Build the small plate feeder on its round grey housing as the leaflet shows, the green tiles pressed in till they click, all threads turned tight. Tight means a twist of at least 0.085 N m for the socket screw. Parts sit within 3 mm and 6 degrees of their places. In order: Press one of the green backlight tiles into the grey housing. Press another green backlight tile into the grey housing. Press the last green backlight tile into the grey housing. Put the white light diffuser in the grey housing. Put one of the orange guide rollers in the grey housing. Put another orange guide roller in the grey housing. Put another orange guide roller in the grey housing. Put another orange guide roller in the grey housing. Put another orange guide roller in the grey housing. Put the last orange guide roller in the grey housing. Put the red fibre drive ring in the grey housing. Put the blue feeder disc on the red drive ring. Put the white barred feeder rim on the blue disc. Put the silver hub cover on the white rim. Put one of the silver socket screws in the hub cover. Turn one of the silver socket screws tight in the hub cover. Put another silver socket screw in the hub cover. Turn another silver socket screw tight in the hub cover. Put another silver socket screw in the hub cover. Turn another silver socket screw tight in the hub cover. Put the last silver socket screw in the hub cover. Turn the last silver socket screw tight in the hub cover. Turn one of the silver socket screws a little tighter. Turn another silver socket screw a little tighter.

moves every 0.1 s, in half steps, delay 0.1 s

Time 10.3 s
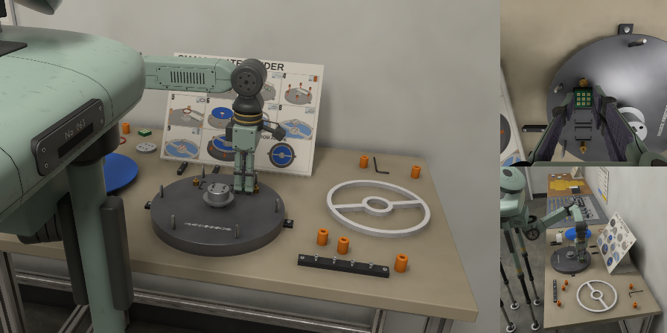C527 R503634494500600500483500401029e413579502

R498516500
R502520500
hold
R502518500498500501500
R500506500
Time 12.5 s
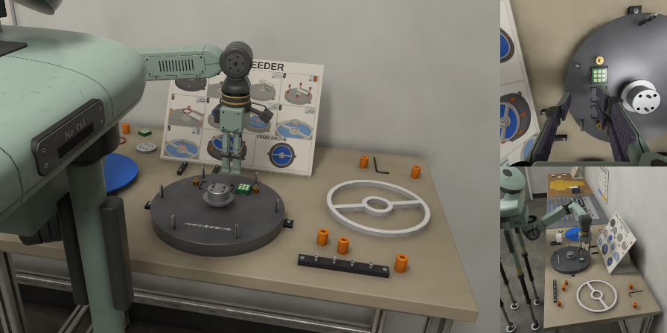C527 R492626509500600500475500403042e403579500

R404490576500514500500
R396496568500514502500
R393498563501516502500
R389502560502516500500e425512468
R390502556500514500500e430492459
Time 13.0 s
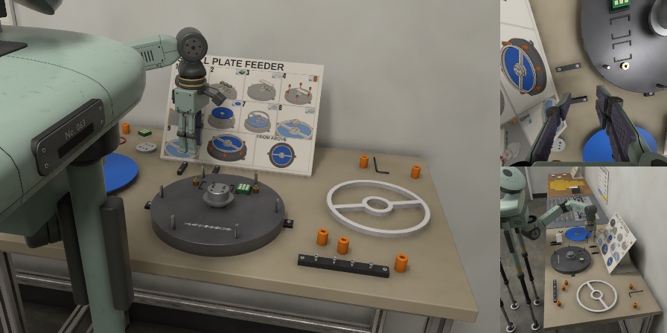C527 R466624525500600500462500407042e386583495

R392502559500514502500e439494461
R393502563500514502500
R401504571500514500500
R405506580502516500500e479498483
R419506590501516502500e501484494
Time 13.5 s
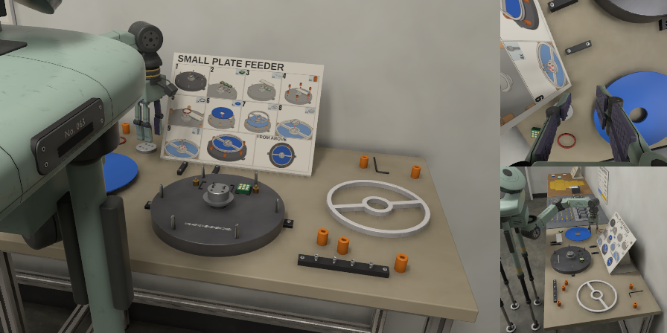C527 R437625543501600499450500413042e371585486

R433504599501516502503e523494516
R453504612502516500500e547508538
R472508619502514500500e570510550
R491508617501512502500
R505506608503510503500
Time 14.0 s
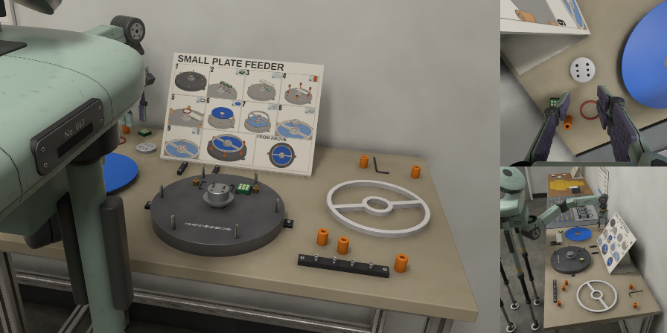C527 R422627574501600498437499422045e385585495

R512512587504508501500
R513522567504506501500
R511524542
R508520518
R503512505
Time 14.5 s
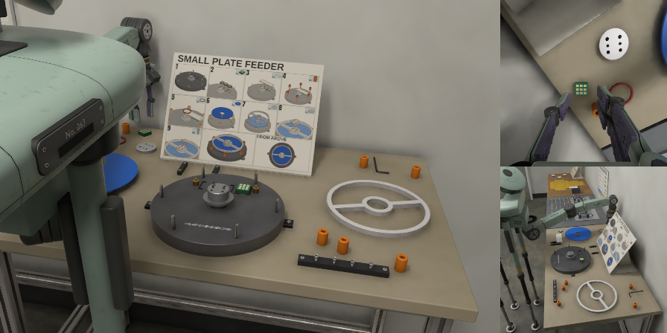C527 R423632589500600499434499425045e404589503

hold
hold
hold
R502508500
R504518501
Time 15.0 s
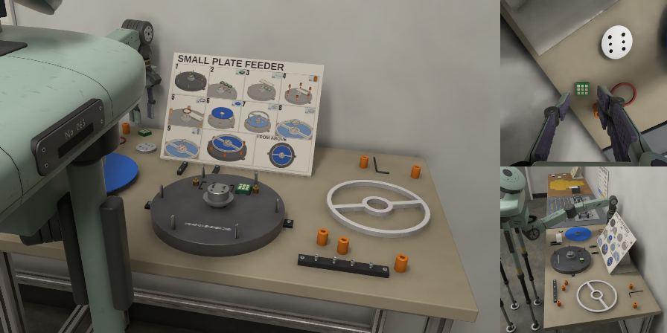C527 R424632589500600500434500425045e404589503

R504530501
R503536503
R501536502
R500528500
R500520500
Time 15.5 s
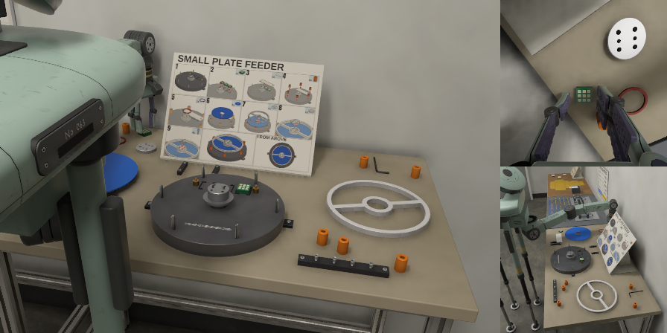C527 R424641590500600500434500425045e402593503

R500510500502498500473
R500504500
R500502500500500500500
hold
R500500500
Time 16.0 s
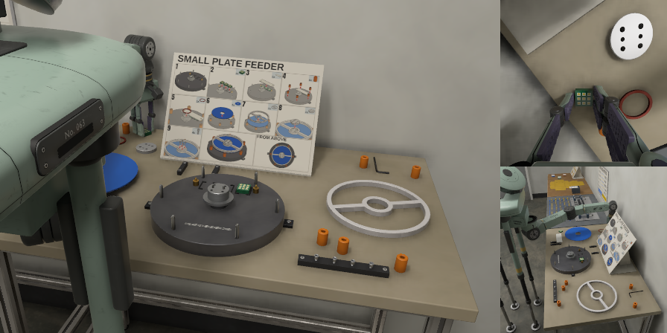C527 R424643590500600500434500425030e400594503

hold
hold
hold
R500498500
R500492498
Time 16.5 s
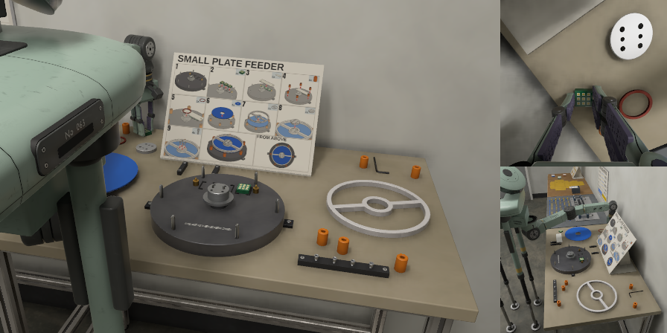C527 R424643590500600500434500425029e400594503

R499482494
R492466473500498500500
R487450452500496500500
R481440426498492500500
R481438405498490500500
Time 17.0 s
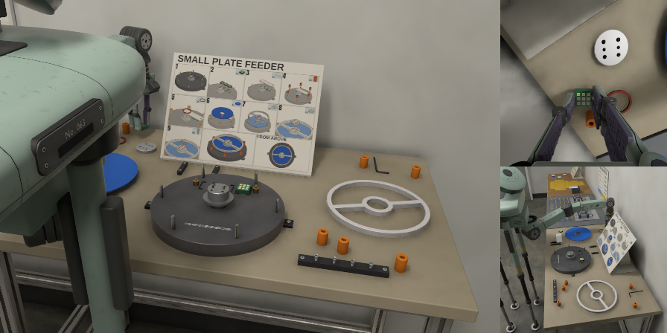C527 R422634582499600501436500423029e393590500

R490444395498490500500
R501450391496488499500
R517462387496486499500
R532476390497486497500
R552488395496484499500
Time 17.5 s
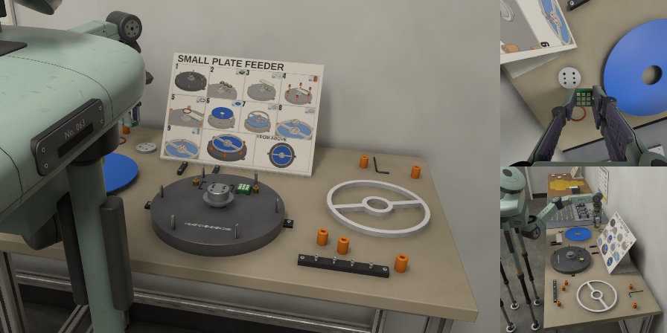C527 R425621550500600501446501416029e368580482

R569496401496482499500
R583502409498482500500
R591502419498484500500
R601504427497484497500
R607504431499484498500
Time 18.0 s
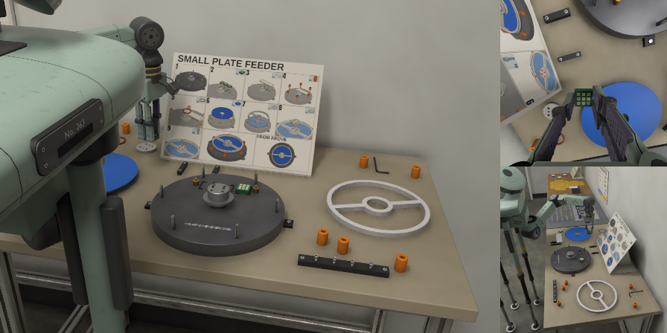C527 R444621529499600501459500409029e369576480

R608504435498484500500
R608504435498484500500e566502544
R604504436500486498500e566508542
R602506432500486498500e572496535
R596508426499484498500e573508538
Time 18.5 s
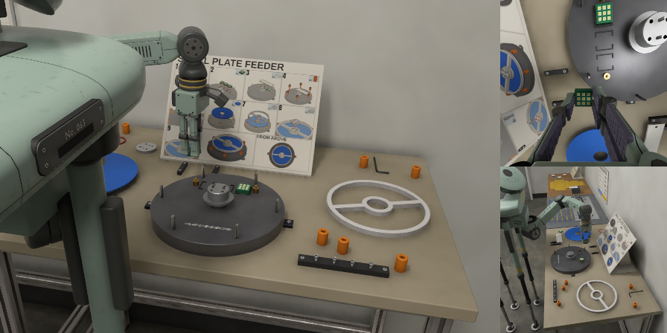C527 R476622510499600500474500403029e389572492

R585510428499484498500e570512533
R563518443499490498500
R541524458500492500500
R520522478
R506518493
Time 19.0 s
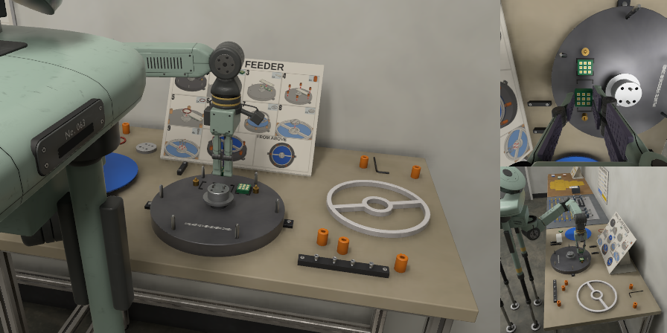C527 R491627497499600500484500401029e401573497

hold
hold
R500500500
hold
R502504500
R506518499
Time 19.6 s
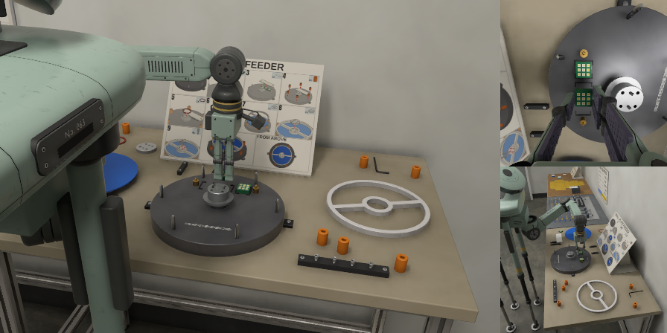C527 R491628496500600500484500401029e402574498

R509532498
R502530499
R496518501
R493512503
R494512501
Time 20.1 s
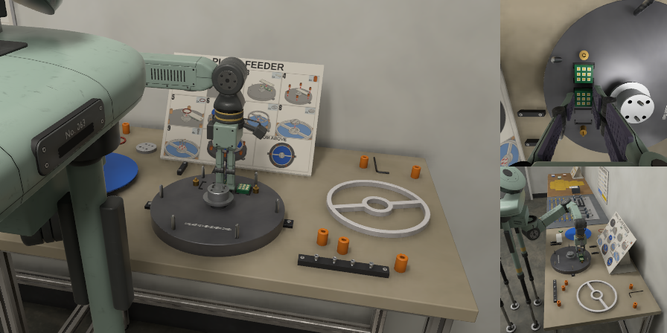C527 R492634496500600500484500401029e402577499

R498516500
R502522500
R502524500
R502520500
R502508500
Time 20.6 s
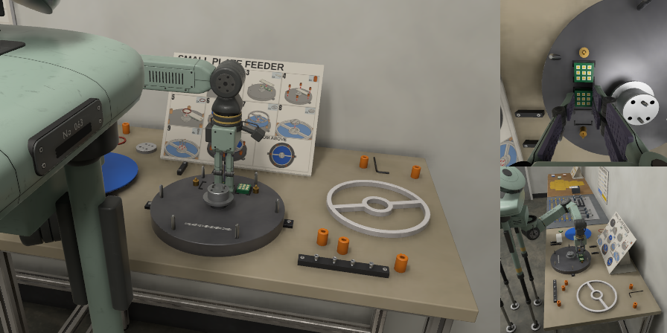C527 R492635496500600501484500401029e402577499

R502496500
R502494500
R502492500
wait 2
R502496500
R502498500498500500513
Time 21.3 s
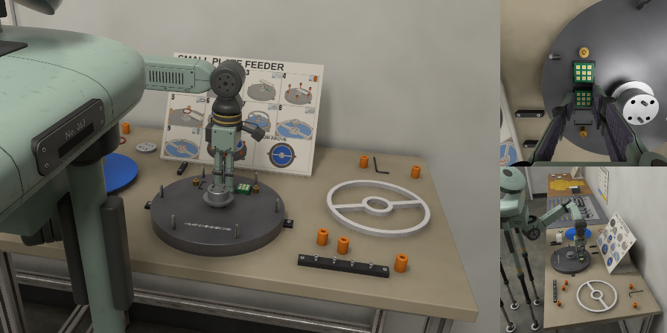C527 R492635496500600500484500401029e401577499

R502500500
R500500500500500500500
hold
hold
R500494500
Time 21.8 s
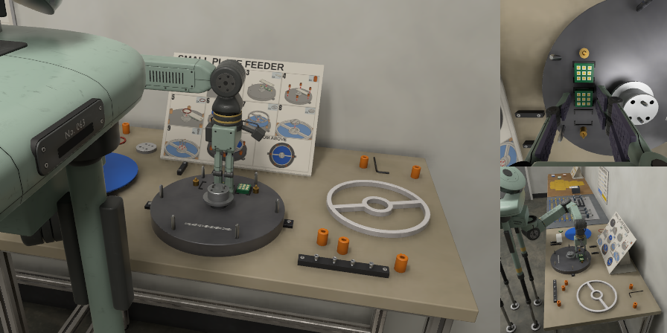C527 R492635496500600500484500401042e401577499

R497484503
R487470513
R473460527
R450456536
R430456535
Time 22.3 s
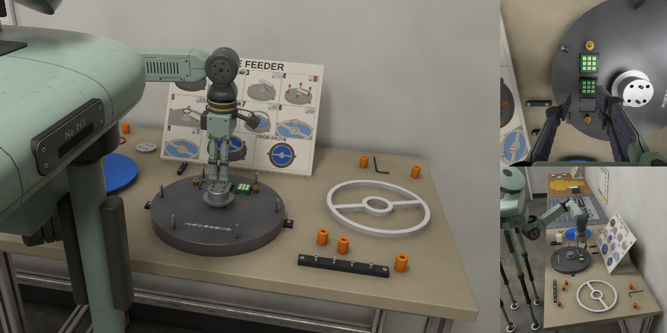C527 R487628500500600500483500401042e399575497

R412462522
R400470507
R402484497
R411492493
R433498495
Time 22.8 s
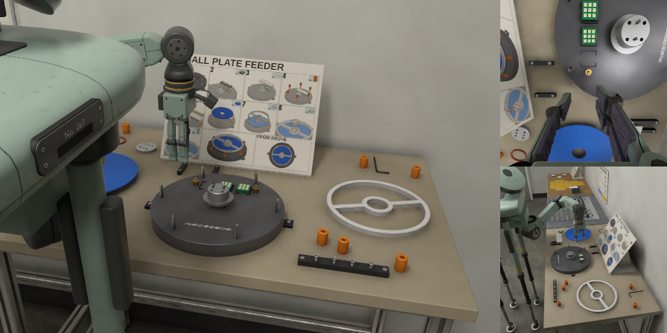C527 R460620503501600500484500401042e373577484

R460500497
R482502498
hold
R500500500
hold
B499499500
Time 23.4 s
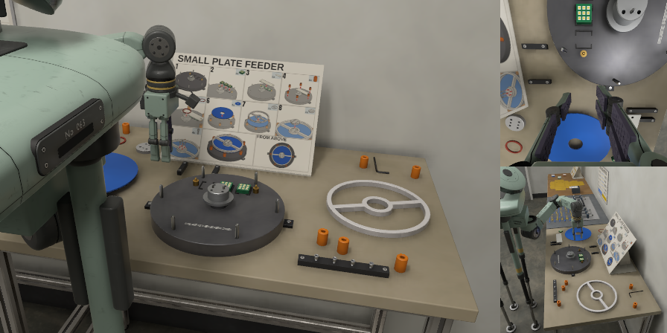C527 R455620503500600500484500401042e369578482

B493495500
R500500500 B483488500
B472480500
B462473500
B455467500
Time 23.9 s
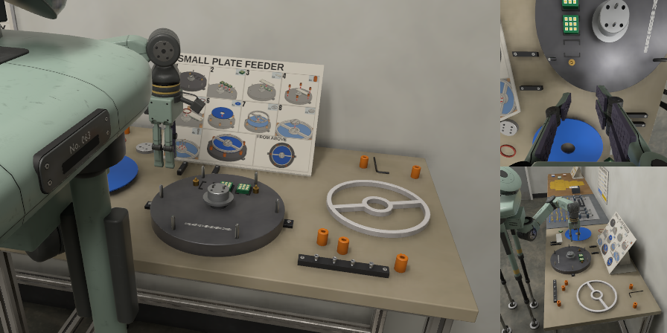C527 R460620493500600500484500401042e373578474

B452464500
B452465500
B456468500
B464474500
B472480500
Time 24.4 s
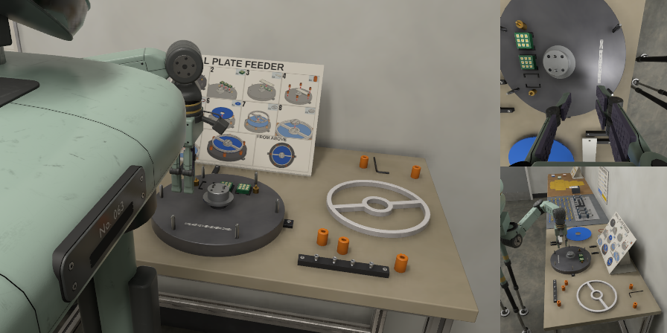C527 R475620463500600500484500401042e389578443

B484489500
hold
hold
hold
hold
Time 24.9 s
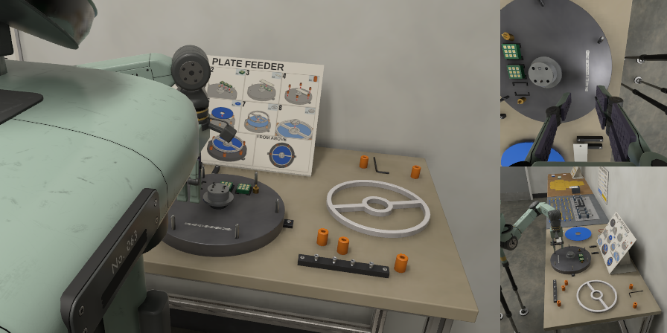C527 R476620459500600500484500401042e391578438

hold
hold
R483500504500504500500
R463500510500508500500
R432500519500516500500
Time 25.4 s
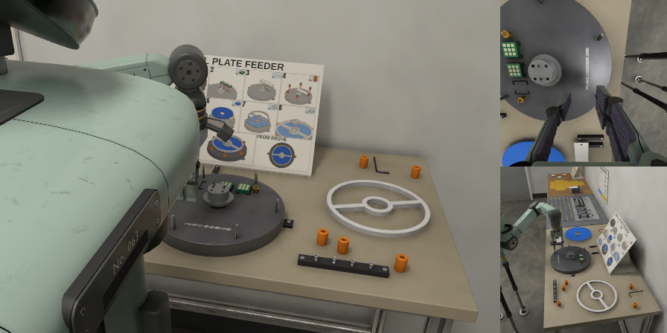C527 R473620460500600500481500402042e388579436

R406500525500522500500e436510440
R388500529500526500500e431496420
R382500530500528502500e437496417
R382504532500528502500e446492415
R379504533500528500500e456500424
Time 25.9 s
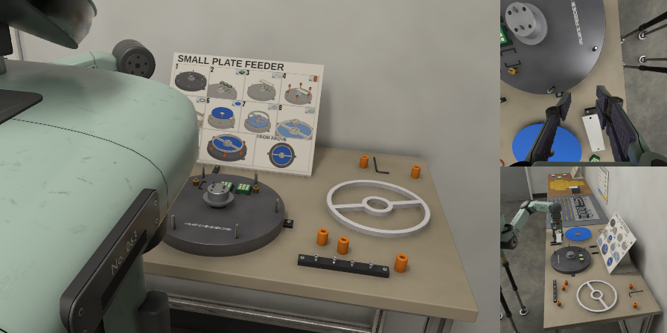C527 R443620467500600500458500409042e372581416

R379504533502528500500e464496428
R384510530501526502500e471502440
R382512532500528502500e477506449
R383514532500528502503e484500455
R382514532501528502500e486508466
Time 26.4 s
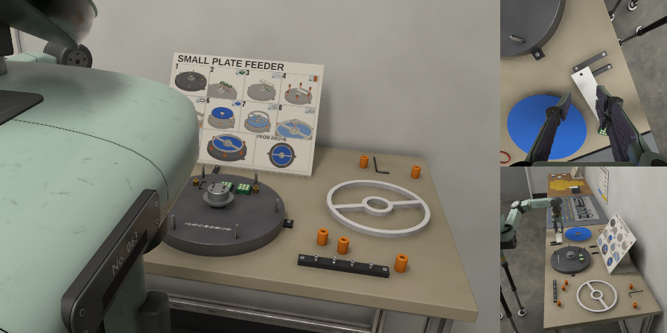C527 R414622475501600499438500422042e365582403

R382514532501528502500e485522476
R383520532500526500500e492504480
R394522530500524500500e497494485
R414524523501520502500
R442528517501514502500
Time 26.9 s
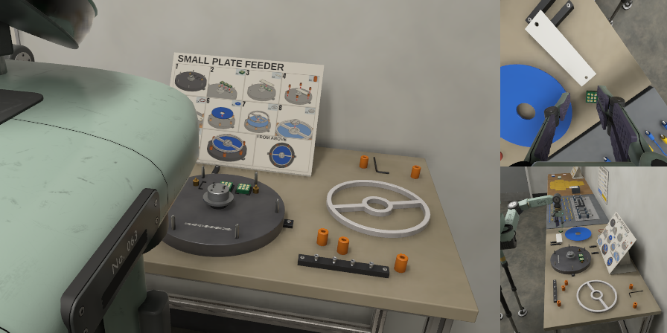C527 R382627482501600500421500439045e362583396

R473526510501508502500
R493520504
hold
R502504500
hold
